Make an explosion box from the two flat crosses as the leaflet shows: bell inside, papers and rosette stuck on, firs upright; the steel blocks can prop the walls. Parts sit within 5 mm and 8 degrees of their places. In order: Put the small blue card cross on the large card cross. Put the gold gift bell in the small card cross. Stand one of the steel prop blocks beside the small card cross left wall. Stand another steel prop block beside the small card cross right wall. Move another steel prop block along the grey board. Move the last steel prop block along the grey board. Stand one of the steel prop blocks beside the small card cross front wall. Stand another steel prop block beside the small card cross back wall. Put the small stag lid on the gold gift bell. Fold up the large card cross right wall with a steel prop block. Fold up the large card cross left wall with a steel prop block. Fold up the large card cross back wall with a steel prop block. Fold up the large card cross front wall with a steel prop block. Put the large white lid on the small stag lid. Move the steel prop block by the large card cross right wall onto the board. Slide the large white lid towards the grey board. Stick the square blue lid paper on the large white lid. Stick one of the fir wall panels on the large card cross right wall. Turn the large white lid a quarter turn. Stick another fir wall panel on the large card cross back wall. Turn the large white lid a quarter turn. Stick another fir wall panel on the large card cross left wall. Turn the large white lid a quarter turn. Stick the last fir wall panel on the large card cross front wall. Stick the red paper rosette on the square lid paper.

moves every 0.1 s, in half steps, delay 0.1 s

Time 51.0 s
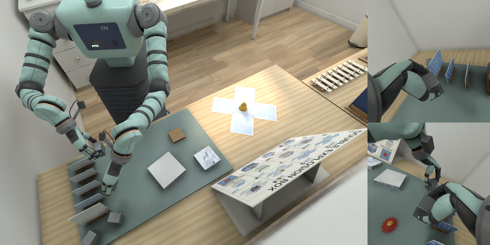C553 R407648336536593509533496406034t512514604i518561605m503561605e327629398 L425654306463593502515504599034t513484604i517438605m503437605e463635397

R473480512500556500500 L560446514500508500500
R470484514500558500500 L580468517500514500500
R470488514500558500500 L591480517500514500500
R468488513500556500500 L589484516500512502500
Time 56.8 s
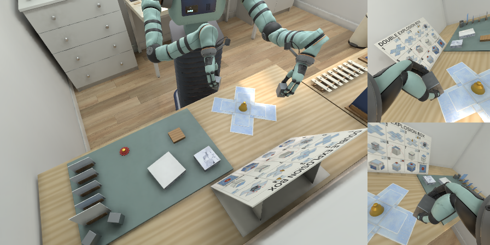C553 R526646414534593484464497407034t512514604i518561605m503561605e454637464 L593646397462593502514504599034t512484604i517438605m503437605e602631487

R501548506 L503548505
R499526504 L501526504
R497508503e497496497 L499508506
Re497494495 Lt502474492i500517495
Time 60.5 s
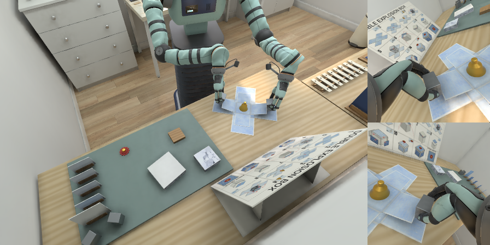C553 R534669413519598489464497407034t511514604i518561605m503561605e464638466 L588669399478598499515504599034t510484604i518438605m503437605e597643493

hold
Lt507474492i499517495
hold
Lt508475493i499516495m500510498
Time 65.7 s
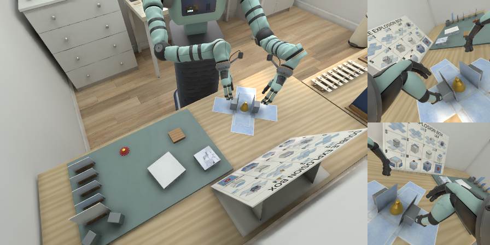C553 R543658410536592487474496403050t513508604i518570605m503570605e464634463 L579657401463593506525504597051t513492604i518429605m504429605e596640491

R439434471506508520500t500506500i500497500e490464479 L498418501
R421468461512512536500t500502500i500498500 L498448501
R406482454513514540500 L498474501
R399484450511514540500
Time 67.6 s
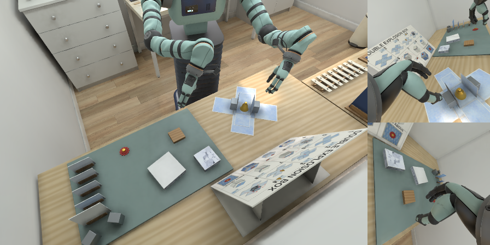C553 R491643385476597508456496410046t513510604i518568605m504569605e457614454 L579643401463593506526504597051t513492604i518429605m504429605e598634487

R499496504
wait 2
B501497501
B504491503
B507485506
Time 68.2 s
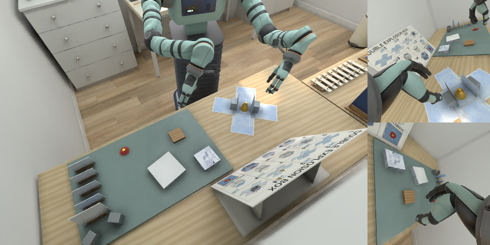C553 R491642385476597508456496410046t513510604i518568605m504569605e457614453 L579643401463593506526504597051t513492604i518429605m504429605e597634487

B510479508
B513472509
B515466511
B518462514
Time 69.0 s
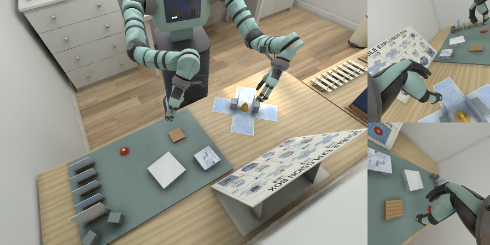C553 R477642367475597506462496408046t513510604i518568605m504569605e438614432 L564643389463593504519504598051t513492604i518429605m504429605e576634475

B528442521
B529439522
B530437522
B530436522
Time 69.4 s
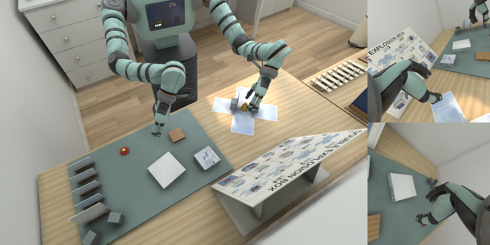C553 R466643349475597505468496405046t513510604i518568605m504569605e423614412 L551643377463593501512504599051t513492604i518429605m504429605e558634464

B531436523
B531436523
B530436523
B529438522
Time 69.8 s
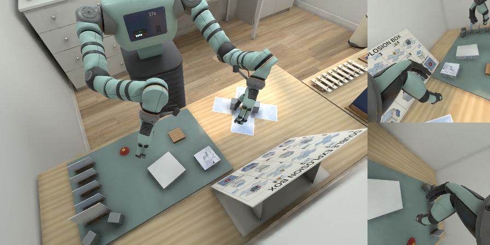C553 R454642329475597503475496403046t513510604i518568605m504569605e407614388 L537643362463593499505504600051t513492604i518429605m504429605e538634450

B528440521
B527442521
B526445520
B524449518
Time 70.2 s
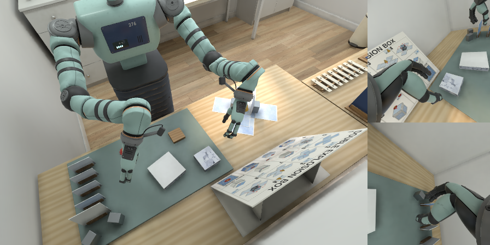C553 R445643309475597501481496402046t513510604i518568605m504569605e394614365 L525643348463593496499503600051t513492604i518429605m504429605e521634435

B522453516
B520458515
B518463514
B515468511
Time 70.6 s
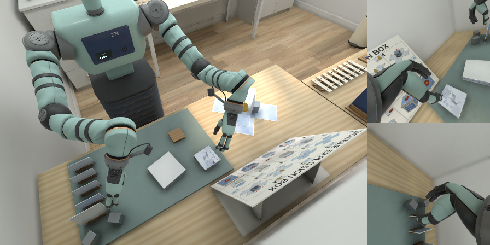C553 R438643292475597500487496401046t513510604i518568605m504569605e385614347 L517643335463593494494503600051t513492604i518429605m504429605e508634423

B512473509
B509480507
B506486505
R503494507500500502500 B503492503
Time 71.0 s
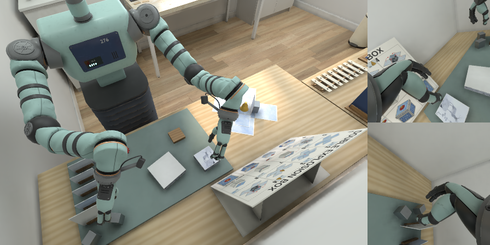C553 R435643283475597499489496401046t513510604i518568605m504569605e380614336 L512643328464593493491503600051t513492604i518429605m504429605e500634416

hold
R501496506
hold
hold
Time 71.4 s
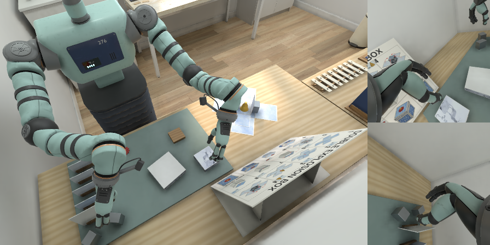C553 R435643282474597499490496401046t513510604i518568605m504569605e379614334 L512643328464593493490504599051t513492604i518429605m504429605e499634414

hold
R494510501 L496516501
R492526500 L496540501
R490544500 L496566501
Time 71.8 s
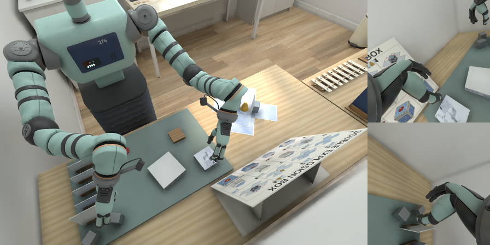C553 R434644282474597499490496401046t513510604i518568605m504569605e379614334 L512645328463593493490503599051t513492604i518429605m504429605e499635415

R490554500500502500500 L493580503
R492544500 L496566501
R494526501 L496542501
R496510501 L495518503
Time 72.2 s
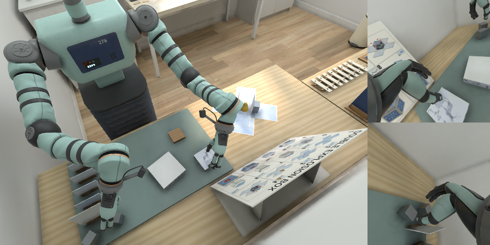C553 R433654281473596499489496401046t513510604i518568605m504569605e378619335 L511660327463593493490503599051t513492604i518429605m504429605e496640417

R495502503
hold
hold
hold
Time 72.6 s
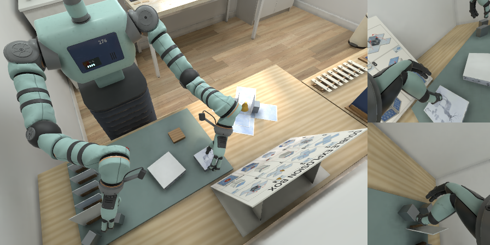C553 R433656281474596499489496401046t513510604i518568605m504569605e377620335 L511663328463593493490504599051t513492604i518429605m504429605e495641418

R493514503
R488532506500498498500
R483546504
R481554504500498500500 L498496501
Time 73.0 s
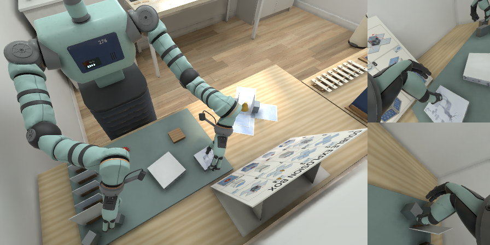C553 R431662282474597499490497401046t513510604i518568605m504569605e376622335 L511663328463593493490504599051t513492604i518429605m504429605e495641418

R483548504
R487538503
R491528502
R491520502e496500499
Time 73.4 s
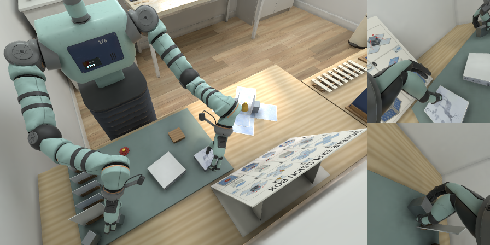C553 R428672282474597499491497400046t513510604i518568605m504569605e373626337 L511663328464593493490504599051t513492604i518429605m504429605e495641418

R493508503
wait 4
R498496501
hold
hold
R498496501t500505500i500494500m500495500
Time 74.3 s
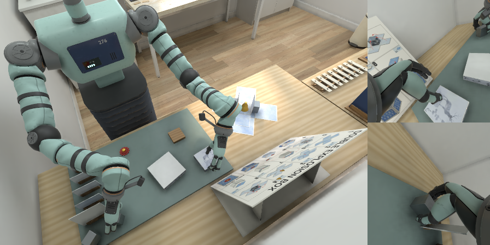C553 R428674282474597499491497400046t513510604i518568605m504569605e372627336 L511663328464593493490504599051t513492604i518429605m504429605e495641418

Rt500511500i500489500m500489500
Rt500512500i500488500m500488500
Rt500511500i500494500m500489500
Rt499500500i500497500m500498500
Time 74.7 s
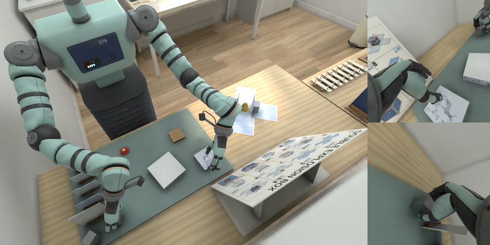C553 R428674282474597499491497400027t513519605i518559606m504559605e372627336 L511663328463593493490504599051t513492604i518429605m504429605e495641418

Rt501508498i500493498m500498499
Rt502518494i499487496m500495497
Rt503526491i499482494m500491496
hold
Rt502526491i499481494m500490497
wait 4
Re502478490
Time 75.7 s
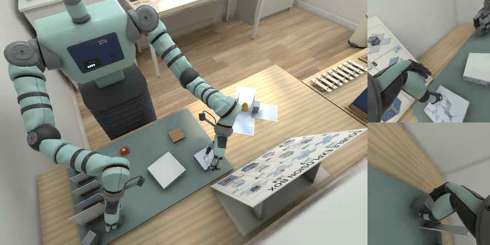C553 R428674282474597499491497400024t512520604i517557605m504558605e372627336 L511663328463593493490503599051t513492604i518429605m504429605e495641418

R499494504e500458482
Re503450480
Re506448483
Re511446486
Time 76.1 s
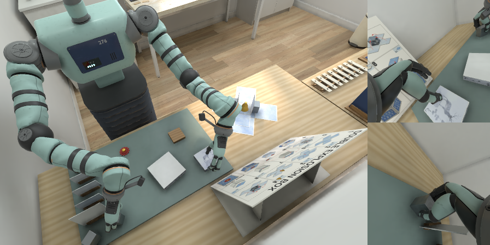C553 R428674282474597499491496400024t512521604i517557605m504558605e372620333 L511663328464593493490503599051t513492604i518429605m504429605e495642418

Re514446491
Re518452494
R501484502
R506470508
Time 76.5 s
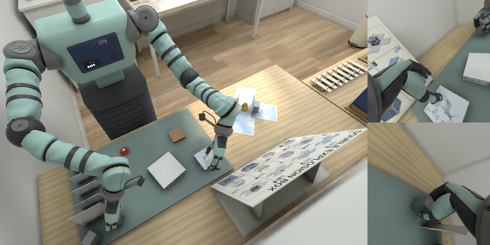C553 R428674282474597499491497400024t512521604i517557605m504558605e374608330 L511663328463593493490503599051t513492604i518429605m504429605e495642418

R524454520
R543442537e530472511
R546450566498496500500e529472509
R538466591498492500500e519480506
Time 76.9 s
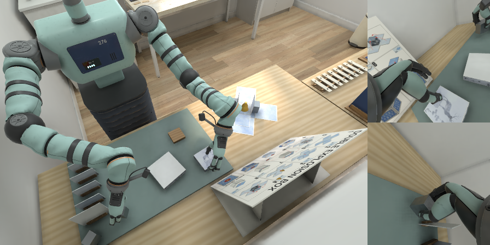C553 R435665287474597499491496400024t513520604i517557605m504558605e377603330 L511663327464593493490503599051t513492604i518429605m504429605e495642418

R529482607500488500500e518488504
R523492614502488500500e519490506
R522496618502488500500
R521494620502488500500
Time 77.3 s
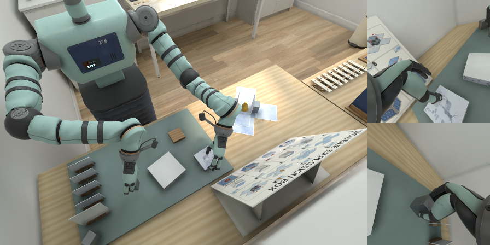C553 R441663310475597496500496400024t513520604i517557605m504557605e380599331 L511663328463593493490503599051t513492604i518429605m504429605e495642418

R521494620502488500500
R521496620501488502500
R522496616500488500500
R519498605500488500500
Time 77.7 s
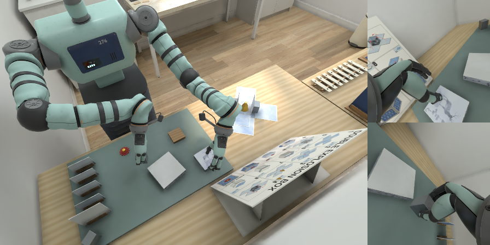C553 R447663336475597493510496401024t513520604i517557605m504557605e389596335 L511663328463593493490503599051t513492604i518429605m504429605e495642418

R513512579502492500500
R508528553502496500500
R502536527
R498536508e501542506
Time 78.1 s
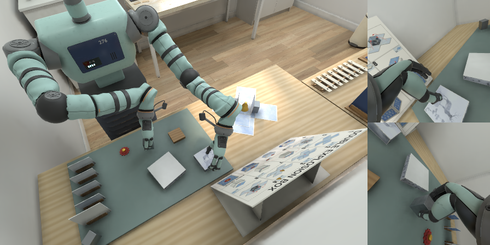C553 R450668351475597492515496401024t513520604i517557605m504557605e398596342 L511663328463593493490504599051t513492604i518429605m504429605e495641418

R498526501
R498516501
R498506501
hold
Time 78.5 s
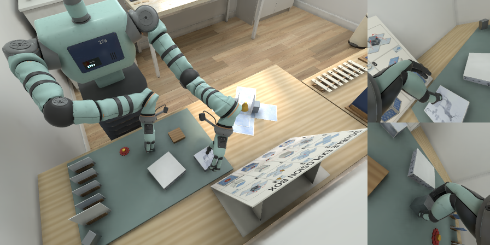C553 R450674351475597493515496401024t513520604i517557605m504557605e398603343 L511663328463593493490503599051t513492604i518429605m504429605e495641418

hold
R498498501t500514497i501491498m500495499
Rt499500500i500499500m500499500
Rt500499500i500501500m500501500
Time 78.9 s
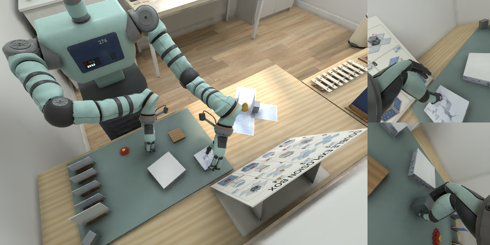C553 R450675351475597493515496401025t512520604i517557606m503558606e398603343 L511663328463593493490504599051t513492604i518429605m504429605e495641418

R498498501t500499500i499501500m500502500
Rt501498500i500502500
Rt501498500i500502500m500502500
Rt501492499i500508499m500507499
Rt500494500
Rt500496500i501505500m500505500
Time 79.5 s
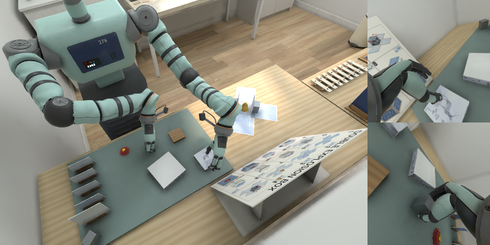C553 R450675351475597493515496401033t513516604i517562606m503562606e398603343 L511663328463593493490504599051t513492604i518429605m504429605e495641418

hold
Ri501500500
hold
hold
Rt500501500
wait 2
R500486502 Lt500497500i500501500m500501500
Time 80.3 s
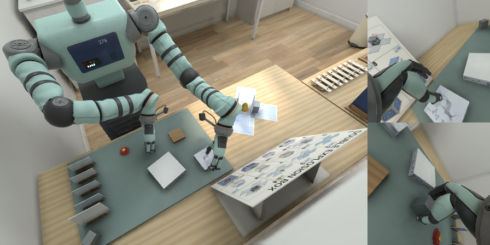C553 R450675351475597493515496401042t513512604i518566605m503567606e398603343 L511663328463593493490504599051t513492604i518429605m504429605e495641418

R503472503 Lt501490500i500506500m500503500
R507458504 Lt500497500i500502500m500501500
R511444505 Lt500490499i500507499m500504499
R511424505 Lt500504500i500499500m500501500
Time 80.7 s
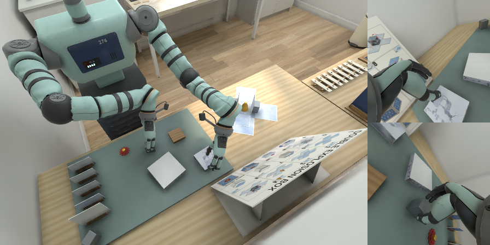C553 R452668352475597493515496401042t513512604i518566605m503567606e399599343 L511663328463593493490504599043t513487604i518432605m504430605e495641418

R506408501t500497500i500503500m500502500 L495494503t500504500
R489410475500502498500t500493500i500507500m500507500e476444480 L487480505
R472424442502508499500t500493500e453460464 L473468512
R457452412505516497500e435482454 L436474526
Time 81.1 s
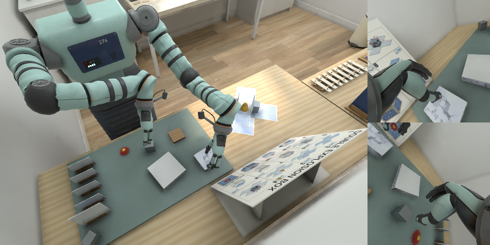C553 R452650348476597493513496401049t513509605i518571605m503570606e398586342 L509661329463593493490504599045t513489604i518432605m504431605e495642418

R446478395506522493500e425502452 L404484543500498500500
R442490388506524493500e422514455 L388492550500496500500
R444492388506524493500e423520462 L385494553e454552539
R444494388504522493500e427524469 L385496553501498502500e453548534
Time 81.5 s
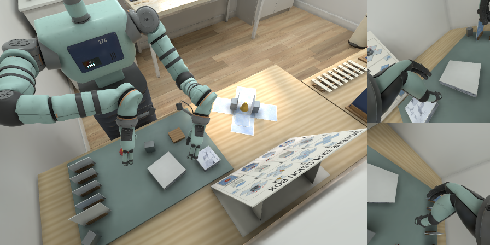C553 R440645325480598502497501400055t513506604i518573605m503574606e381584332 L489658338465593491488504599046t513490604i518432605m504431605e489652426

R444492388502520492500 L385496551e454540530
R444492388502520492500 L390494550501498502500
R444492388504522493500 L399494546e473522527
R444492388502522492500 L424496534501500502500e497508522
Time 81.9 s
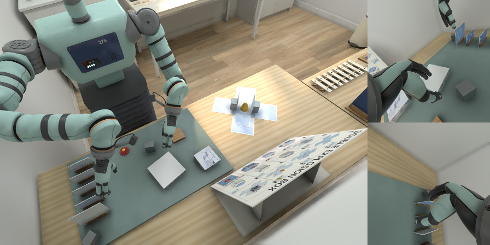C553 R428644301487599508481505402055t513506604i518573605m503574606e366588326 L465657349465593491485504599046t513490604i518432605m504431605e479661434

R445492391502522492500 L454498522501500502500e503502513
R445494391502526490500 L479498512
R449502394501526488500
R459528412500518492500
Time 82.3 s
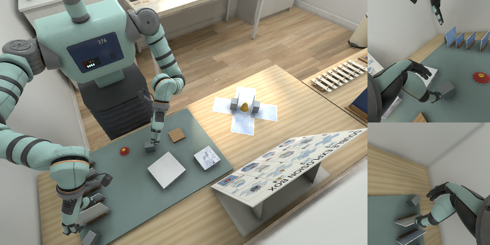C553 R416644276495599513463510407055t513506604i518573605m503574606e359591325 L457657353464593491485504599046t513490604i518432605m504431605e478663438

R469552437
R484552470496500499500
R497540495
R503520505
